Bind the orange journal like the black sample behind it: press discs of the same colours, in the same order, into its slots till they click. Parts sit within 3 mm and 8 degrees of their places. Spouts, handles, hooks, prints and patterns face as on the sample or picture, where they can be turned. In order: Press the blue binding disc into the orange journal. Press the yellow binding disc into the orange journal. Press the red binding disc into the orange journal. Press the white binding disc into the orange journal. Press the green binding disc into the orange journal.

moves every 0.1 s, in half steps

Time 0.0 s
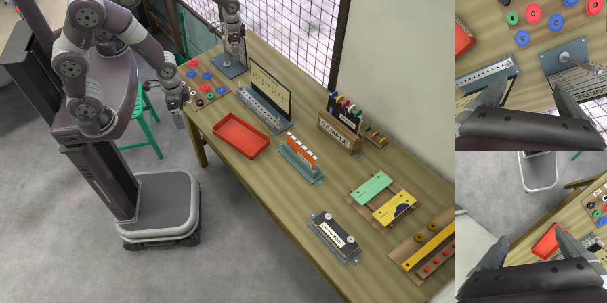C554 R432744468500600500496500600094e396628459 L478765570500600500496500600094e429659559

R498498499 L498498499
B501498502
B504492509
B508484519
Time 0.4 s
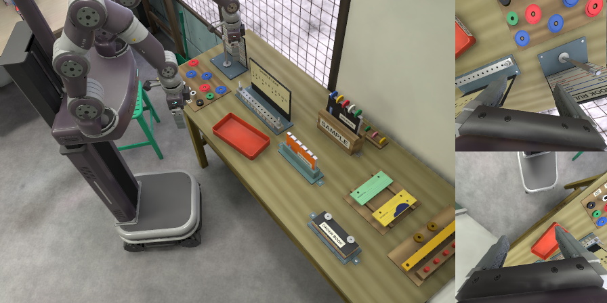C554 R433744468501600500494500600094e397628458 L477765570500600500495500600094e429659559

B512476528
B515468537
B519462545
B523455553
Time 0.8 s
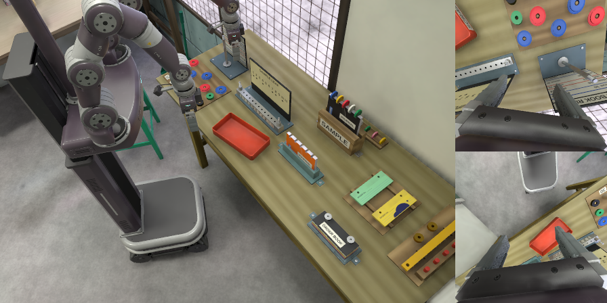C554 R444744464501600500483500598094e408628451 L476765571500600500483500599094e429659555

B527450559
B529446564
B532442570
B532440572
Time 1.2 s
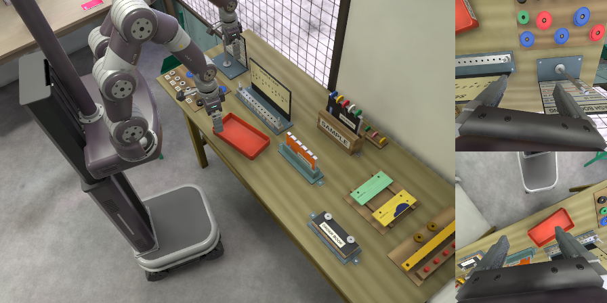C554 R463744460500600500464500593094e430628441 L474765571500600500464500593094e431659547

B533438574
B535436577
B535436577
B534438575
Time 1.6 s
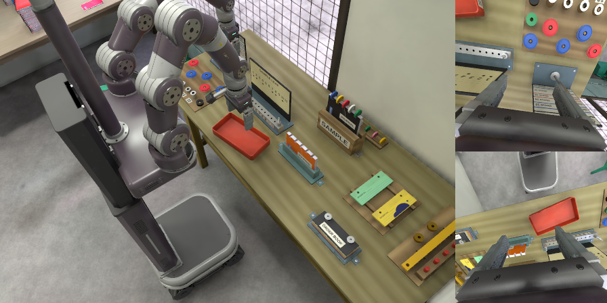C554 R486744461500600500444500583094e457628435 L471765572500600500445500583094e434659539

B532440572
B531443568
B529447563
B525453556
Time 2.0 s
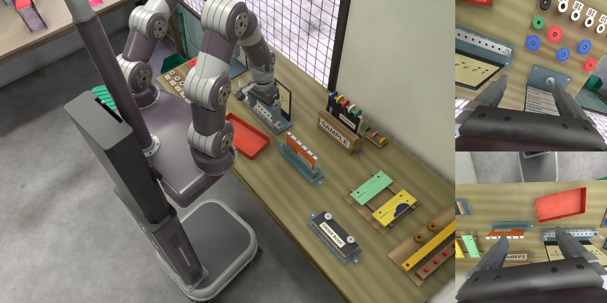C554 R505744466500600500429500570094e482628435 L470765572500600500429500571094e439659532

B521458550
B518464543
B514472534
B511479525
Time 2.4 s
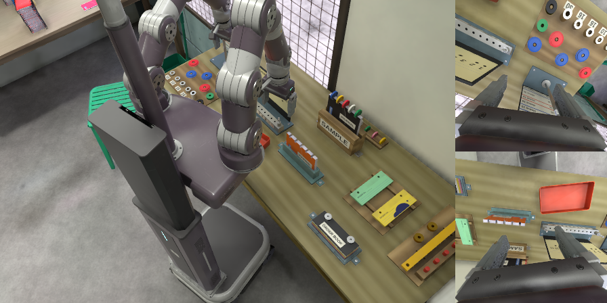C554 R516744471500600500421500562094e498627437 L468765572500600500422500562094e443659528

B507486516
hold
hold
R494498498
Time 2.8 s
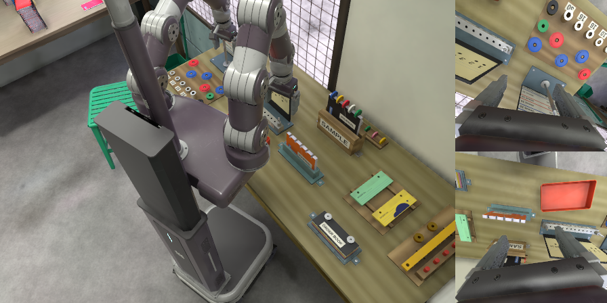C554 R517744472500600500420500560094e501627438 L467765572500600500420500561094e444659527

hold
hold
hold
hold
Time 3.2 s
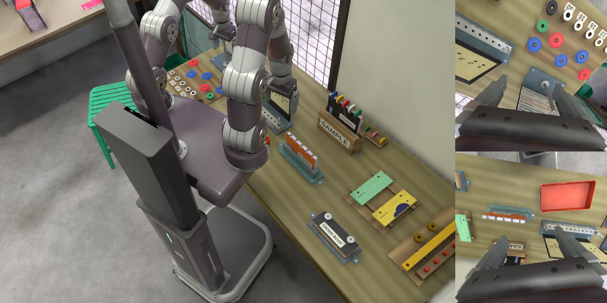C554 R517744472500600500420500560094e501628438 L467765572500600500420500561094e444659528

hold
hold
R512498504500492500460
R528498513501484498460
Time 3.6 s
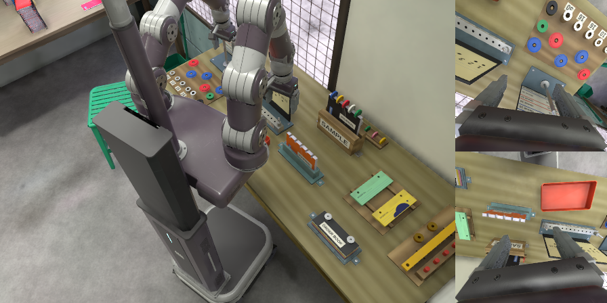C554 R519744473500600500418500557071e502628439 L467765572500600500420500561094e444659527

R547500524500476497460
R561500529500468497500
R567500530501464496500
R568498532502464494500
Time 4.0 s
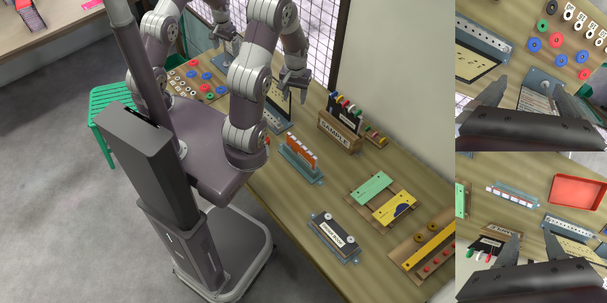C554 R531744479502600501407502537047e508631443 L467765572500600500420500561094e444659527

R567498533502464494500
R567498533499464494500
R569498534499462494500
R569498534501462496500
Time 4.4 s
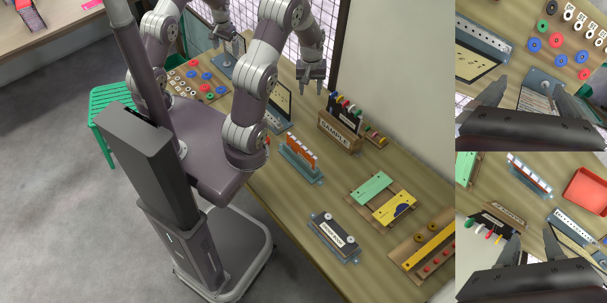C554 R546744487505600501401505511047e514635447 L467765572500600500420500561094e444659527

R569498534502462494500
R567498533502464494500
R567498533502464494500
R569498534501462496500
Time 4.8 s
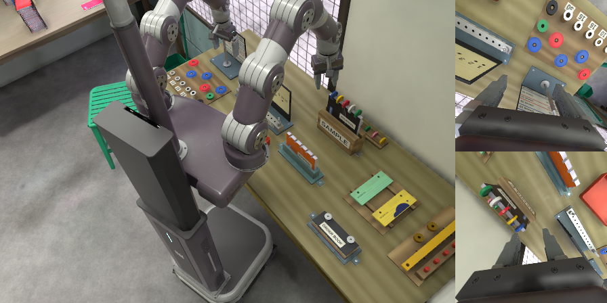C554 R560744494507600503402508484047e522640451 L467765572500600500420500561094e444659527

R569498534501462496500
R569500534502462494500
R567504533502464494500
R567510533501464496500
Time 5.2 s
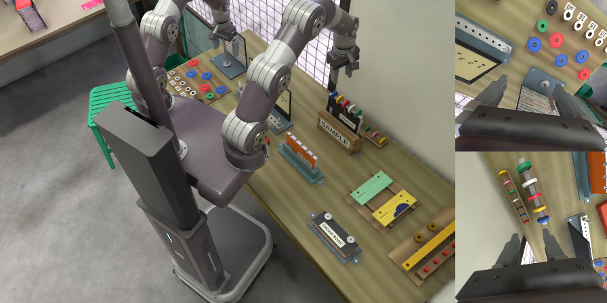C554 R574744502509599505410510459047e529648455 L467765572500600500420500561094e444659527

R563530533500466497500
R557552531500468497500
R539572521498478499500
R522582511498488503500
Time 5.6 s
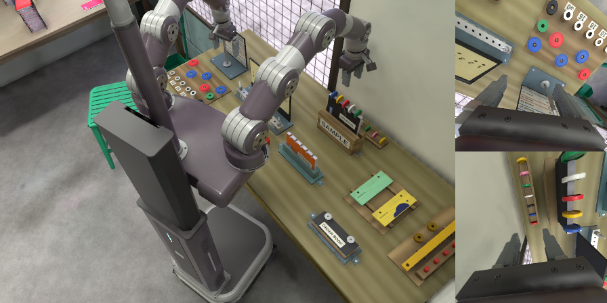C554 R585756507507600505419509442047e538662460 L467765572500600500420500561094e444659527

R508586503498496503500
R500588500498498503500
R498588499
R498584499499500502500
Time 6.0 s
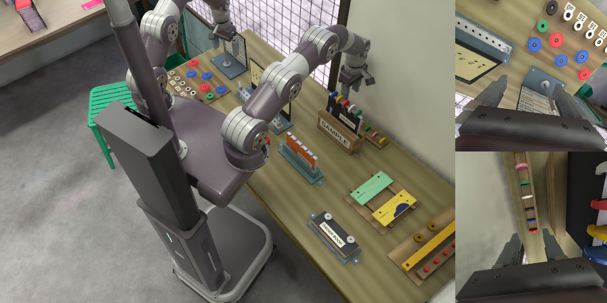C554 R586775508504600503420505440047e542677464 L467765572500600500420500561094e444659527

R497582498
R497576498
R498560499
R498542499500500500500
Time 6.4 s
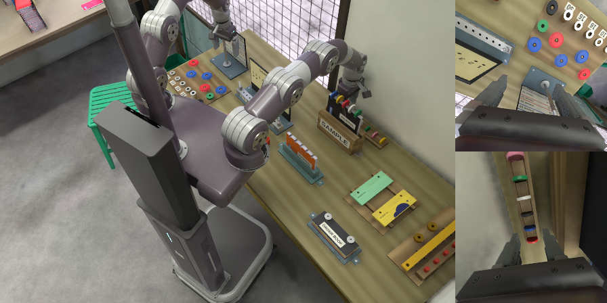C554 R585790508504600502420504440047e544690466 L467765572500600500420500561094e444659527

R498520499
hold
hold
hold
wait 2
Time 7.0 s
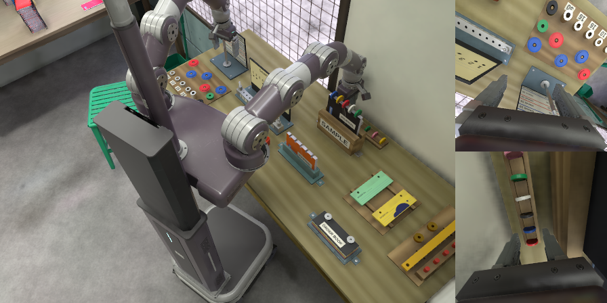C554 R585791508504600502420504440047e544692466 L467765572500600500420500561094e444659527

R498496496
hold
R498496496
hold
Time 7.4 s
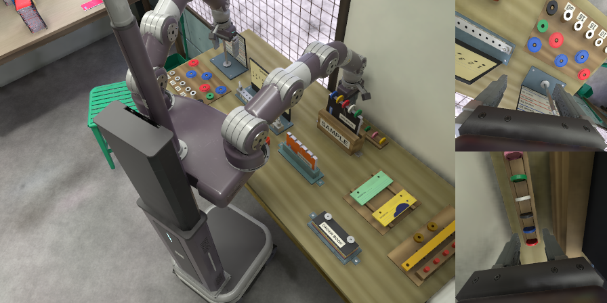C554 R585791508504600502420504440047e544692466 L467765572500600500420500561094e444659527

hold
R500512503
R503528507500502500500
R503542507
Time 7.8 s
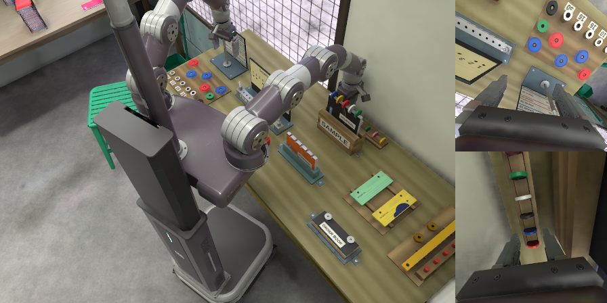C554 R586795509504600502419504441047e545696467 L467765572500600500420500561094e444659527

R502548504
R502542501
R500532500
R498516499
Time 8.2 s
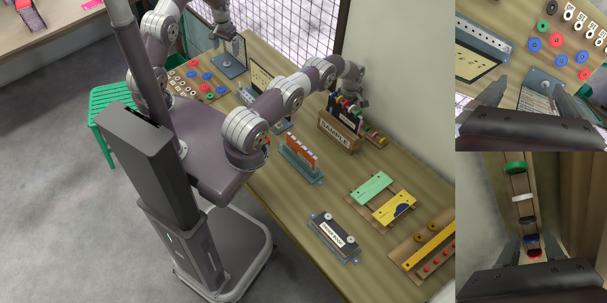C554 R586804509503600502419504441047e544706467 L467765572500600500420500561094e444659527

hold
hold
R498498496500500500460
R498498496500500500460
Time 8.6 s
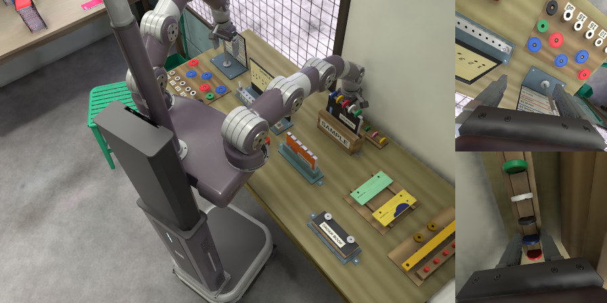C554 R586804509504600502419504441032e544707467 L467765572500600500420500561094e444659527

R498498499500500500461
R498498499
R498496499
R498484496
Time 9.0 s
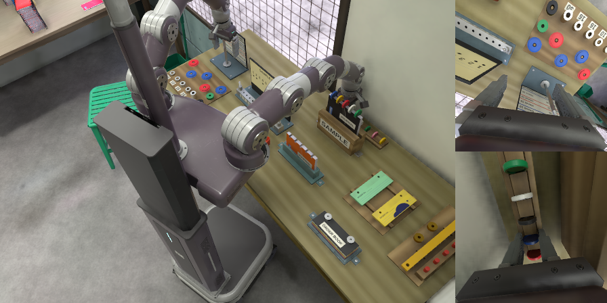C554 R586803509503600502419504441032e544707467 L467765572500600500420500561094e444659527

R498468496
R498448499
R498438499
R498454499
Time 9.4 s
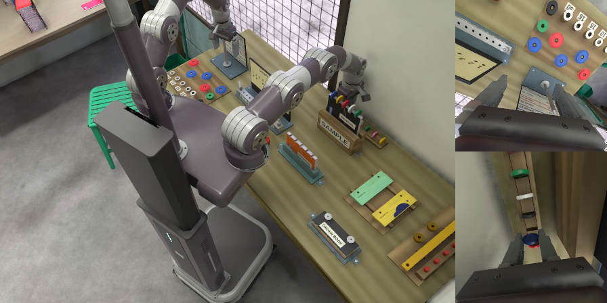C554 R586793510504600503419505441032e545697467 L467765572500600500420500561094e444659527

hold
hold
hold
hold
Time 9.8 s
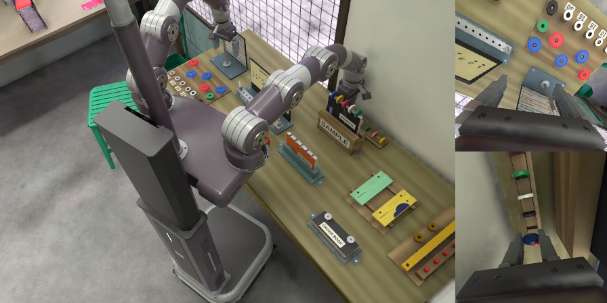C554 R586793510503600502419504441032e544696467 L467765572500600500420500561094e444659527

R497482498
R497462498
R498436496501500498500
R496418495
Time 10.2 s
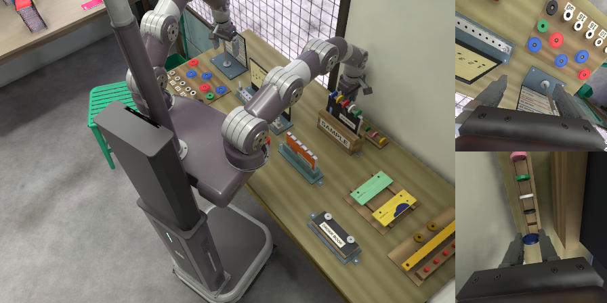C554 R586783509505600503419505441032e544689466 L467765572500600500420500561094e444659527

R495404497501500498500
R497400498501500498500
R498398499502500497500
R496396495503500495500
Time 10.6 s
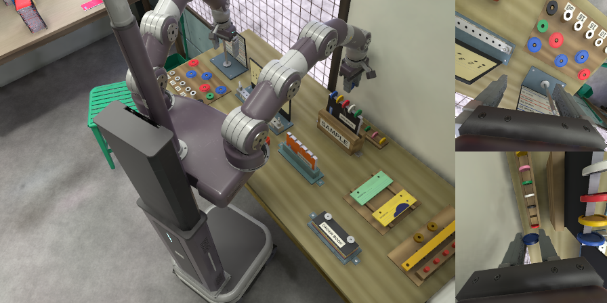C554 R586763509507600505420508441032e541672463 L467765572500600500420500561094e444659527

R484396488503500495500
R469404478502500497500
R445424461
R422450444
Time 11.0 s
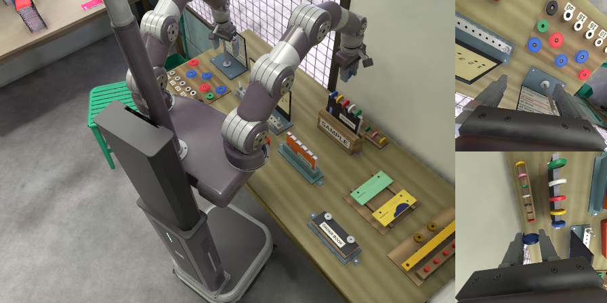C554 R578745503510599507420512441032e533653457 L467765572500600499420500561094e444659527

R407476434498500503500
R402492430497500505500
R401506429495500507500
R401514432495500507500
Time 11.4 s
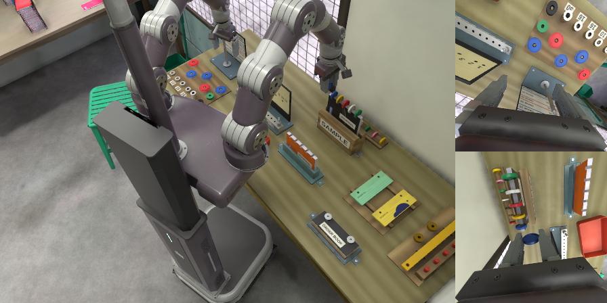C554 R558745489507600505420509441032e522640449 L467765572500600499420500561094e444659527

R402522430495502507500e467468481 Le502504501
R402528430495502507500
R406534433495502507500
R407544434495502507500
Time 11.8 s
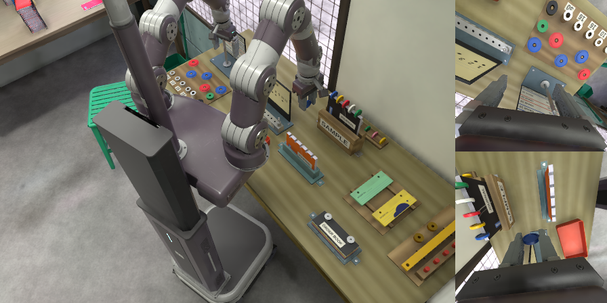C554 R538751475504600503419505442032e515634445 L467765572500600500420500561094e444659527

R419556442495502507500
R432564451
R459556468498500503500
R480542483
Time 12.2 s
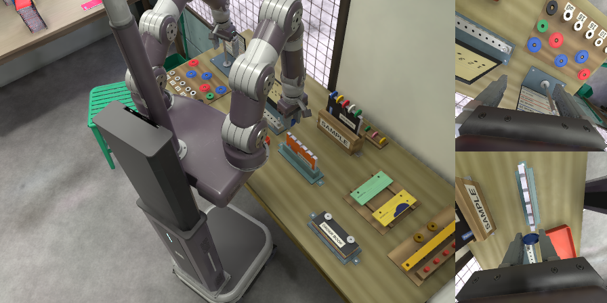C554 R527764467501600500418501442032e515639449 L467765572500600500420500561094e444659527

R495520494
hold
R498498496
hold
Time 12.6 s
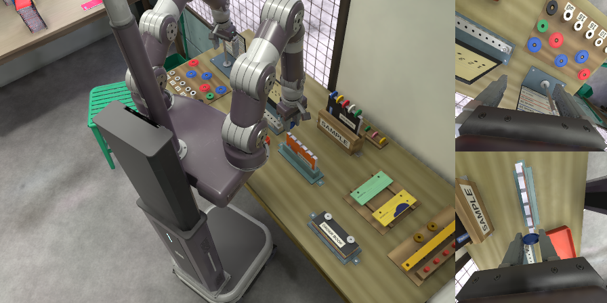C554 R526766466501600500418501443032e516641451 L467765572500600500420500561094e444659527

R498502499
R500512500
R501524498
R501536496
